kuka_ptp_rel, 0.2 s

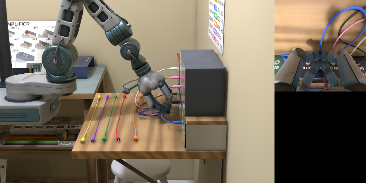R joints 16 -12 9 138 -3 3 -50, 611 -62 49, 50 1 -87, 60 72 35, 2, tips 0 -13 155, 13 0 155, 0 8 153, -9 0 153. Torso joints 552. Base. Camera 567 -1697 604, -4 96 -29, 100 3 -2

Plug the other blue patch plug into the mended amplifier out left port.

PTP_REL {A1 -0.04, A2 0.09, A3 0.80, A4 -0.80, A5 -0.02, A6 0.01, A7 -0.04}
GRIP(0.0)
SET_thumb({thumb_x 0.0, thumb_y -10.4, thumb_z 7.8})
SET_index({index_x 13.7, index_y 0.0, index_z 12.9})
SET_middle({middle_x 0.0, middle_y 13.5, middle_z 12.8})
SET_ring({ring_x -13.6, ring_y 0.0, ring_z 12.8})
